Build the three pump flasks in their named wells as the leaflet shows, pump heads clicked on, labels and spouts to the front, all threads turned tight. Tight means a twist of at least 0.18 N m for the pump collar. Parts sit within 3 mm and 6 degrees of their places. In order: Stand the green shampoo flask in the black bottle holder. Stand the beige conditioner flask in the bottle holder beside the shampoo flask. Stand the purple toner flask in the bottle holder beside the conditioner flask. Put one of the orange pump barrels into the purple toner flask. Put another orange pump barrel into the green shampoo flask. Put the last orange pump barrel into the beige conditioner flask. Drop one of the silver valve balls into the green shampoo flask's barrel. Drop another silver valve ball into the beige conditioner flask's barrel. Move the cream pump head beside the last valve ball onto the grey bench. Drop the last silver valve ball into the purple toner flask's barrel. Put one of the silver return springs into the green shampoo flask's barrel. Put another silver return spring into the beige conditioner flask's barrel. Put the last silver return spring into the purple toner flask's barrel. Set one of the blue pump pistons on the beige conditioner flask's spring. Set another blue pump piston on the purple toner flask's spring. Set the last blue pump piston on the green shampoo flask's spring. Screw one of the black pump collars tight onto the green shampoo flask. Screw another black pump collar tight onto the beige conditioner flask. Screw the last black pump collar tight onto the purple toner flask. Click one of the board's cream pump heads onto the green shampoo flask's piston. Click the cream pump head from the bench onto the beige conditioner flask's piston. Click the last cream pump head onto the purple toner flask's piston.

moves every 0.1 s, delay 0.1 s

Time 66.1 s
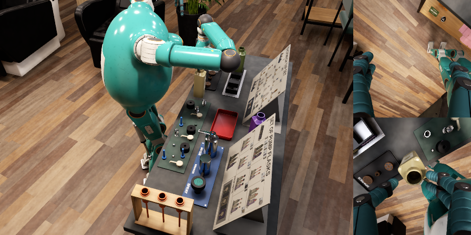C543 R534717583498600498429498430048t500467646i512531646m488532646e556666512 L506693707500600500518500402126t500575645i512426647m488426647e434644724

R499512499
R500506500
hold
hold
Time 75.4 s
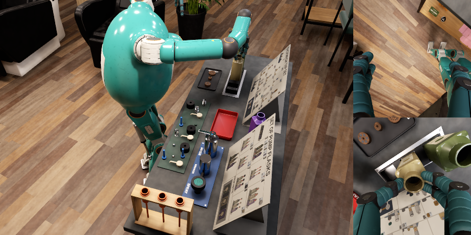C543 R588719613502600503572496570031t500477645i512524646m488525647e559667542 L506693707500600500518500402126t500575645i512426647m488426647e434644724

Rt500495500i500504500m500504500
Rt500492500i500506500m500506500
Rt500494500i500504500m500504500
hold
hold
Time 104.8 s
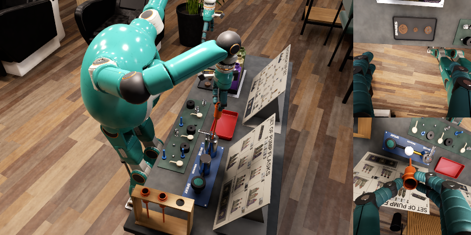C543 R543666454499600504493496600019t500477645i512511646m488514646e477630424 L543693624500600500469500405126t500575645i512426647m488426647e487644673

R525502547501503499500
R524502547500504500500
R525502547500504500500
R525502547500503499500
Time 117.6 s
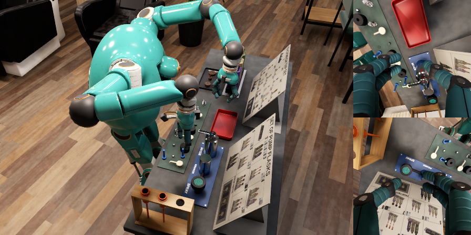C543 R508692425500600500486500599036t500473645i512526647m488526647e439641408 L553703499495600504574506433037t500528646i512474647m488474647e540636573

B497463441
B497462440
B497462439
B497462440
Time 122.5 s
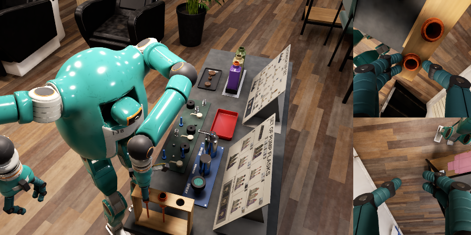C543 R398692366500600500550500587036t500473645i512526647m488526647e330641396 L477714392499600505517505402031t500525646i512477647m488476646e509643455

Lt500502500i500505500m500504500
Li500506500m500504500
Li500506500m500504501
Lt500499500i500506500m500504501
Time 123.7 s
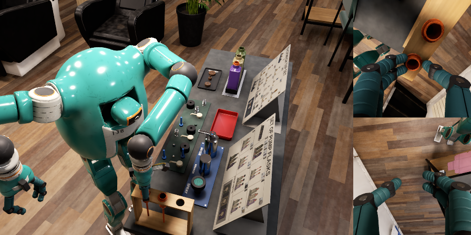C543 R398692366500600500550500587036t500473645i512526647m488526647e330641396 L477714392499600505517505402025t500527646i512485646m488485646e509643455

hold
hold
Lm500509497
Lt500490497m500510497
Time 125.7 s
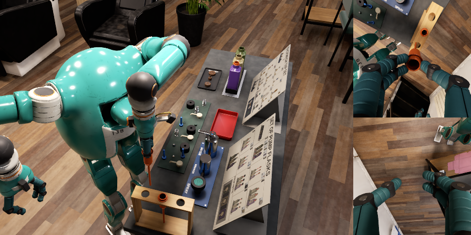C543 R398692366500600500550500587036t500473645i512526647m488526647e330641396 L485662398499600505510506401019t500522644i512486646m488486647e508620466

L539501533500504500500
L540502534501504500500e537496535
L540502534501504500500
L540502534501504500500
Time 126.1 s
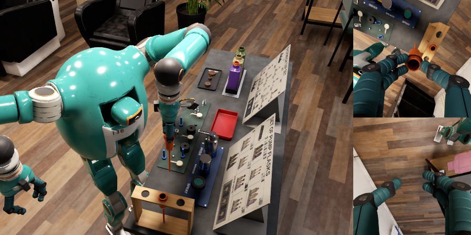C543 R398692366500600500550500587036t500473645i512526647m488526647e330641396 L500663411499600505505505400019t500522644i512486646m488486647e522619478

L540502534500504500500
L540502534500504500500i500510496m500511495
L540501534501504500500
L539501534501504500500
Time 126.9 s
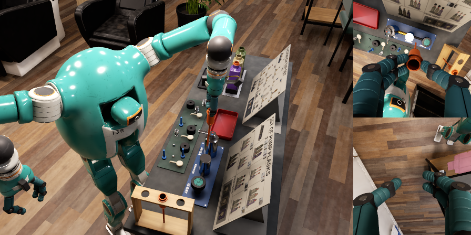C543 R398692366500600500550500587036t500473645i512526647m488526647e330641395 L537664443500600505492505400019t500522644i512486646m488487646e544624514

L540500534500504499500
L540501534500504500500
L539502534500505500500
L540502534501504500500
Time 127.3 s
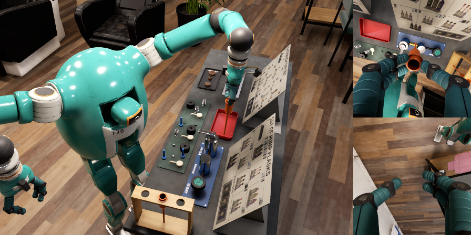C543 R398692366500600500550500587036t500473645i512526647m488526647e330641396 L553665457500600505486505401019t500522644i512486646m488487646e546627525

L540502534501504499500e501506524
L540502534500504499500e499503523
L539501534500504500500
L539501534500504500500
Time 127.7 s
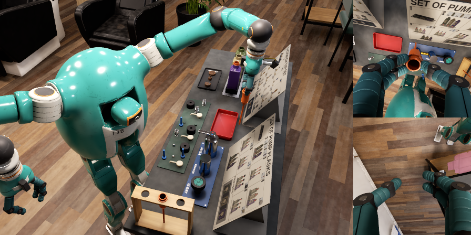C543 R398692366500600500550500587036t500473645i512526647m488526647e330641396 L570666472500600505480505402019t500522644i512486646m488487646e547630536

L540502534500504499500
L540502534500504499500
L538502533501504499500
L536502531501504500500t500491498
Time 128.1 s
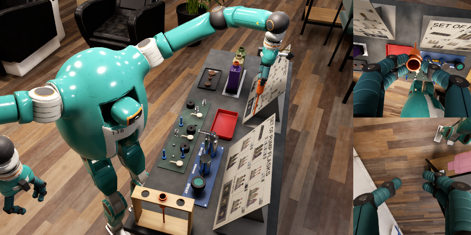C543 R398692366500600500550500587036t500473645i512526647m488526647e330641396 L590667490501600505473505404019t500522644i512486646m488487646e547634543

L530501526500504500500
L522501519500503499500
L512500509
L504500502
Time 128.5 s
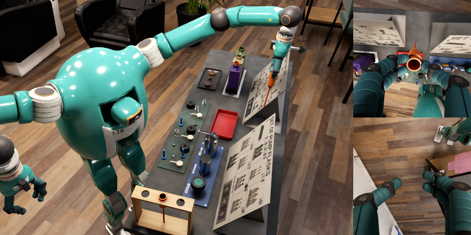C543 R398692366500600500550500587036t500473645i512526647m488526647e330641396 L602667500501600505469505405019t500523645i512487646m488487646e548635542

hold
hold
hold
B499503504
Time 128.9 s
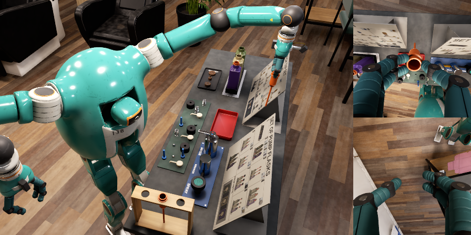C543 R398692366500600500550500587036t500473645i512526647m488526647e330641396 L602667500501600505468505405019t500523645i512487646m488487646e548635542

B498507510
B498513516
B497518522
B495522528
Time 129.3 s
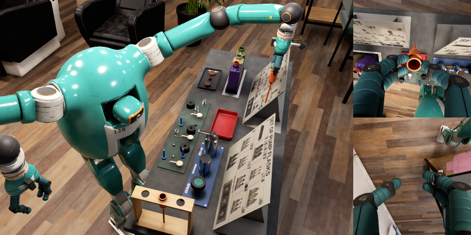C543 R404692368500600500547500588036t500473645i512526647m488526647e337641395 L603667509501600506472506404019t500523645i512487646m488487646e548635552

B494525534
B493529538
B492532542
B491534544
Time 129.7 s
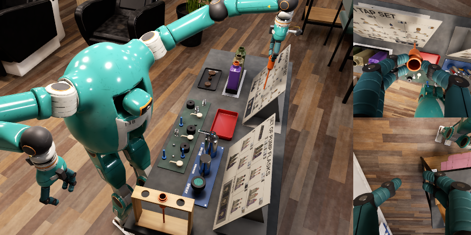C543 R424692376500600500537500593036t500473645i512526647m488526647e355641397 L607667539501600506482506402019t500523645i512487646m488487646e547635577

B491535546
B491535547
L499499500 B492535546
B492534545
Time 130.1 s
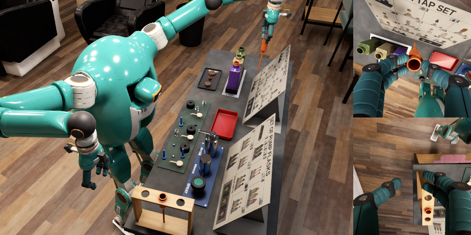C543 R448692391500600500523500597036t500473645i512526647m488526647e377641401 L606667578500600505497505400019t500523645i512487646m488487646e541635607

B492532543
B492530540
B493527535
B495523530
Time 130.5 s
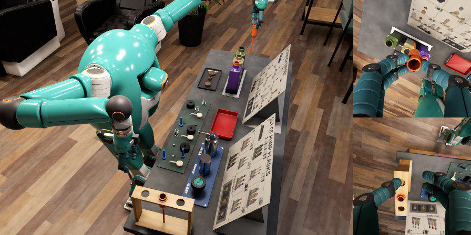C543 R466692406500600500512500599036t500473645i512526647m488526647e392641406 L601667609499600505508505400019t500523645i512487646m488487646e534635627

B496519525
B497515520
B498510513
B499504506
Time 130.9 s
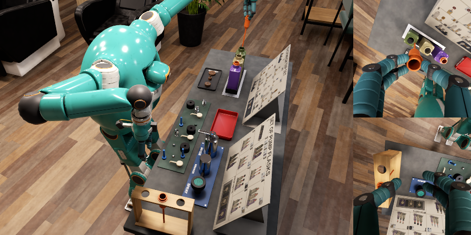C543 R478692418500600500503500600036t500473645i512526647m488526647e404641412 L595667632499600505517505402019t500523645i512487646m488487646e527635644

hold
hold
hold
hold
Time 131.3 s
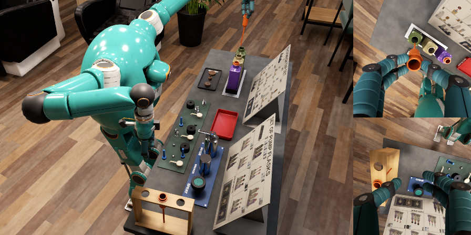C543 R479692418500600500503500600036t500473645i512526647m488526647e405641412 L594667633499600505517505402019t500523645i512487646m488487646e527635644

L503510504499500500500
L505521505
L503533504
L501541502
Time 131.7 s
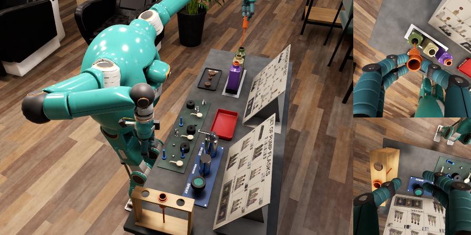C543 R479692418500600500503500600036t500473645i512526647m488526647e405641412 L596672634498600504517505402019t500523645i512487646m488487646e527636645

L500547501
L499548500499500500500
L499543500
L500536500
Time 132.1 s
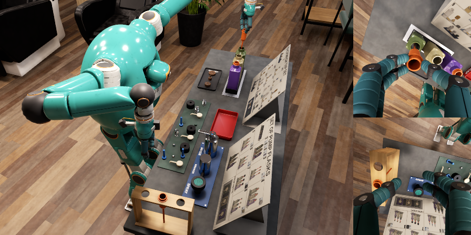C543 R479692418500600500503500600036t500473645i512526647m488526647e405641412 L596694634498600504517504402019t500523645i512487646m488487646e525644651

L499528500
L499521500
L500516500
L500514500
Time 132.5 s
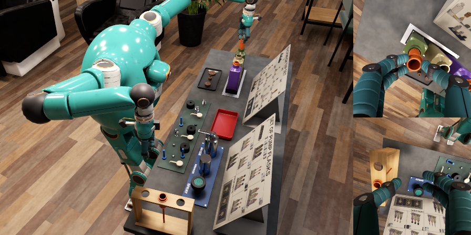C543 R479692418500600500503500600036t500473645i512526647m488526647e405641412 L596706634498600504517504402019t500523645i512487646m488487646e525647652

L500512500
L500510500
L500505500
hold
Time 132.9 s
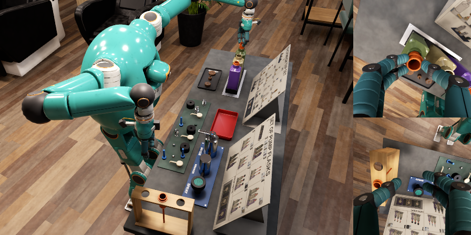C543 R479692418500600500503500600036t500473645i512526647m488526647e405641412 L596710634498600504517504402019t500523645i512487646m488487646e525648652

hold
L500501500
L500504500
L500505500
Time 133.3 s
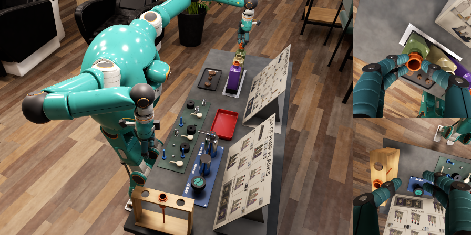C543 R479692418500600500503500600036t500473645i512526647m488526647e405641412 L596711634498600504517504402019t500523645i512487646m488487646e525648652

L500505500
L500505499
L500505499
L500505500e500497499
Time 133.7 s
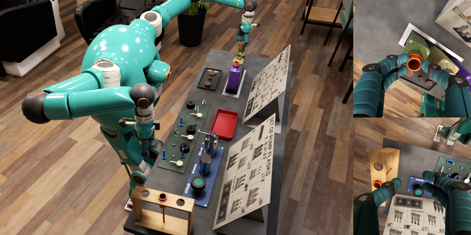C543 R479692418500600500503500600036t500473645i512526647m488526647e405641412 L596714634498600504517504402019t500523645i512487646m488487646e525649652

L500505500
L500503500
L500500500
hold
hold
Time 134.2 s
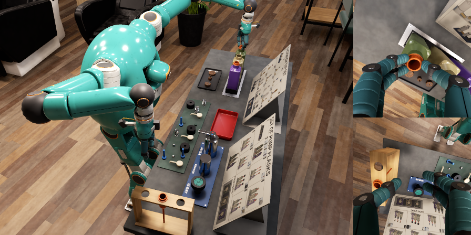C543 R479692418500600500503500600036t500473645i512526647m488526647e405641412 L596714634498600504517504402019t500523645i512487646m488487646e525648652

Li500508497m500511495
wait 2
Lt500492498i500507498m500509496
Lt500497499i500503499m500503498
Lt500501500i500499500m500499500
Lt500502500i500498500m500498500
L500500500t500503500i500496500m500497500
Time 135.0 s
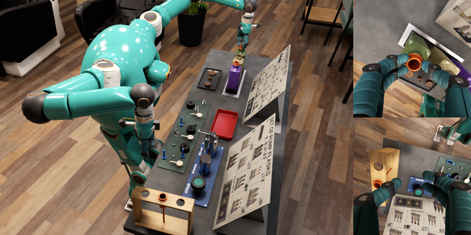C543 R479692418500600500503500600036t500473645i512526647m488526647e405641412 L596714634498600504517504402021t500524645i512486646m488486646e525648652

Lt500504500i500496500m500496500
Lt500506500i500489500m500489500
Lt500503500
Lt500499500m500492500
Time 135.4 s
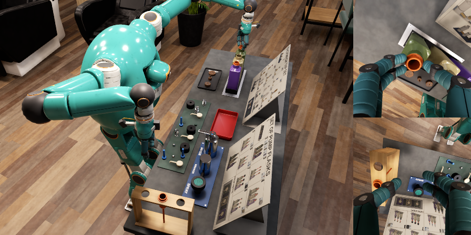C543 R479692418500600500503500600036t500473645i512526647m488526647e405641412 L596714634498600504517504402033t500530645i512479646m488479646e525648652

Lt500498500i500496500
L500499499
L499492498
L498484494
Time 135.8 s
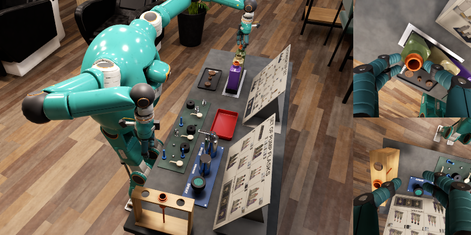C543 R479692418500600500503500600036t500473645i512526647m488526647e405641412 L596714634498600504517504402038t500528645i512473646m488474646e525648652

L495482484500499500500
L491486473500498500500
L488491462500496500500
L486496454500495500500
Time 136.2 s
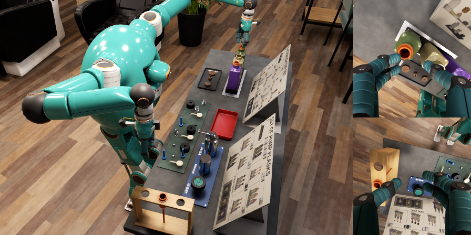C543 R479692418500600500503500600036t500473645i512526647m488526647e405641412 L593707625499600504520504402038t500528645i512473646m488473646e525645651

L484498450500495501500
L484499449500495501500
L484499449500495500500e512495484
L484499449500496500500e513494482
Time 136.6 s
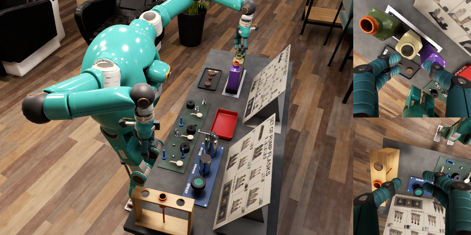C543 R479692418500600500503500600036t500473645i512526647m488526647e405641412 L586706603498600504527505404038t500528645i512473646m488473646e530644646

L484498450500496500500e514496480
L483500450500495501500e516498477
L484497449499495500500e515496475
L484500450500495500500
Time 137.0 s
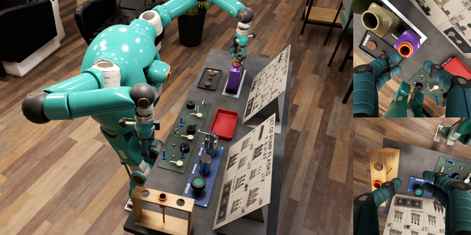C543 R479692418500600500503500600036t500473645i512526647m488526647e405641412 L579705580498600505534505406038t500528645i512473646m488473646e537642636

L484498450500495500500
L484499449499495500500
L484499449499495500500
L484499450500495501500e512496461
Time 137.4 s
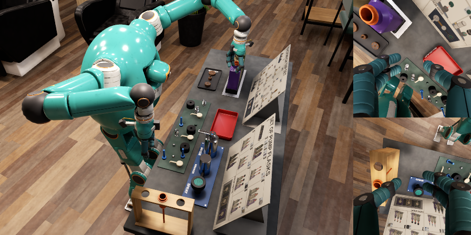C543 R479692418500600500503500600036t500473645i512526647m488526647e405641412 L573705561498600505540505409038t500528645i512473646m488473646e542642625

L484499450500495500500
L484498450500495500500
L484498450500495500500
L484499450500495500500
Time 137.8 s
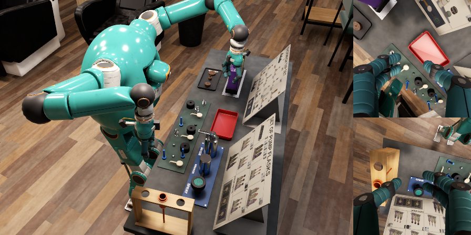C543 R479692418500600500503500600036t500473645i512526647m488526647e405641412 L565704535497600505548506412038t500528645i512473646m488473646e548641602

L484499450499495500500
L484498450499496500500
L484498450500496500500
L483499450500495500500e490498452
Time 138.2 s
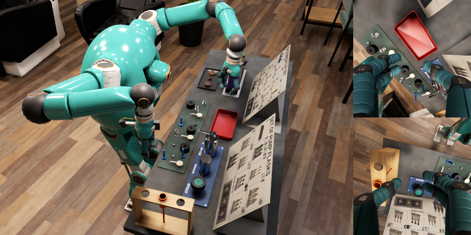C543 R479692418500600500503500600036t500473645i512526647m488526647e405641412 L559704516497600504553505416038t500528645i512473646m488473646e548641586

L484499451499495499500
L485499453499495499500
L488499461500496500500
L491499471500497500500
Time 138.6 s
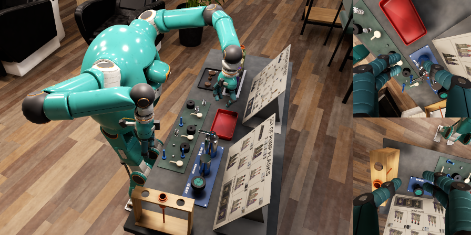C543 R479692418500600500503500600036t500473645i512526647m488526647e405641412 L551703492496600504560506420038t500528645i512473646m488473646e541642561

L495499484
L498500495
hold
hold
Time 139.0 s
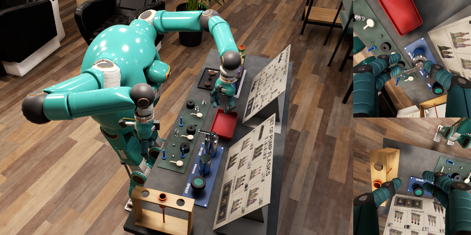C543 R479692418500600500503500600036t500473645i512526647m488526647e405641412 L550703486496600504562506422038t500528645i512473646m488473646e539643557

hold
B500498497
B501494492
B503488486
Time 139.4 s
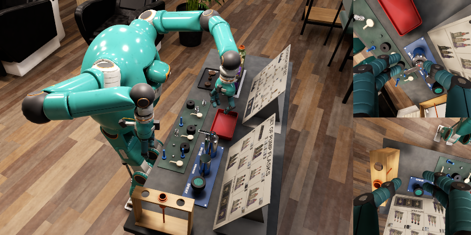C543 R478692417500600500504500600036t500473645i512526647m488526647e403641411 L549703485496600504561505421038t500528645i512473646m488473646e539643555

B504483481
B504479475
B504475470
B505472466
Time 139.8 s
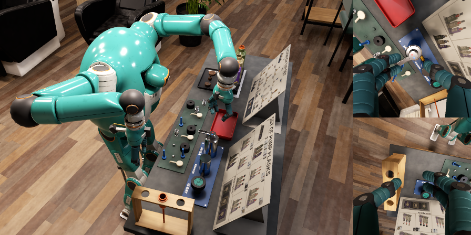C543 R469692407500600500510500599036t500473645i512526647m488526647e392641406 L545703470497600504556506417038t500528645i512473646m488473646e538643539

B506469463
B506467460
B506465457
B506464456
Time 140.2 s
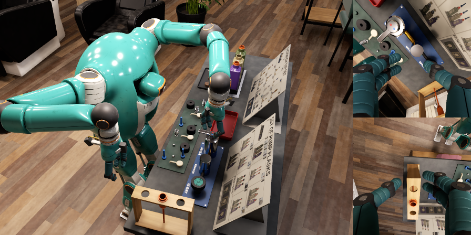C543 R451692391500600500522500598036t500473645i512526647m488526647e374641399 L533703445497600505546506411038t500528645i512473646m488473646e535643513

B506463456
B506463456
B506465457
B506467460
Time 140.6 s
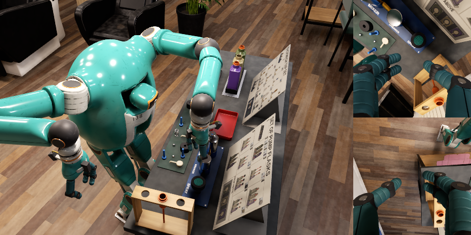C543 R427692376500600500535500594036t500473645i512526647m488526647e353641394 L516703417498600505533506406038t500528645i512473646m488473646e528643485

B506469463
B505472466
B504475470
B504479475
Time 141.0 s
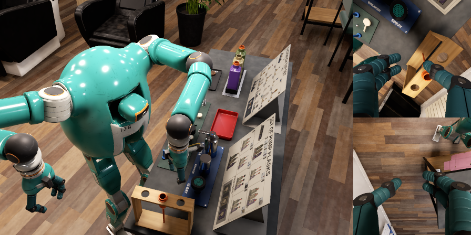C543 R409692366500600500544500590036t500473645i512526647m488526647e339641392 L502703399499600506524506403038t500528645i512473646m488473646e522643468

B503484480
B502489486
B501493492
hold
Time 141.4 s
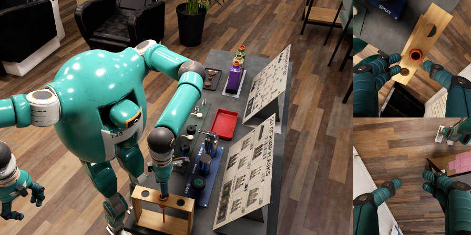C543 R397692361500600500550500587036t500473645i512526647m488526647e328641391 L491703387499600506517506402038t500528645i512473646m488473646e515643455

hold
hold
hold
hold
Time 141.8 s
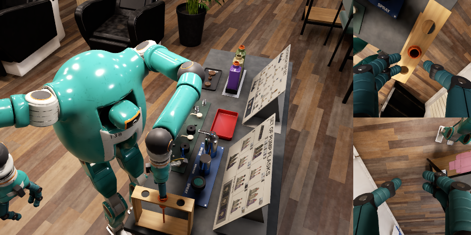C543 R396692361500600500550500586036t500473645i512526647m488526647e328641391 L491703387499600505517506402038t500528645i512473646m488473646e515643455

L501507499
L502514498
L502520498
L502521498
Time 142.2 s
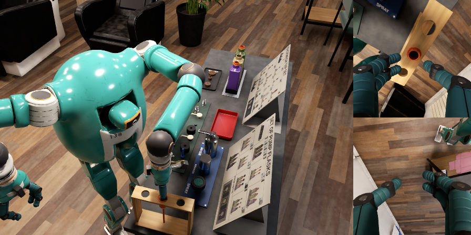C543 R396692361500600500550500586036t500473645i512526647m488526647e328641391 L492707387499600505517506402038t500528645i512473646m488473646e516645454

L501518499
L500512500
L500506500
L500502500
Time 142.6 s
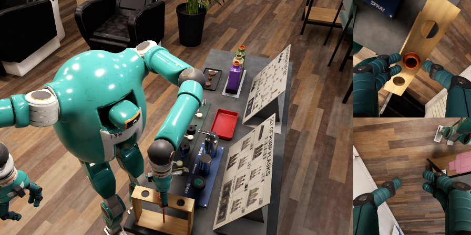C543 R396692361500600500550500586036t500473645i512526647m488526647e328641391 L492714386499600505517506402038t500528645i512473646m488473646e516649454

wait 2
Lt500496500i500504500m500504500
hold
Lt500496500i500504500
Lt500496500i500504500m500504500
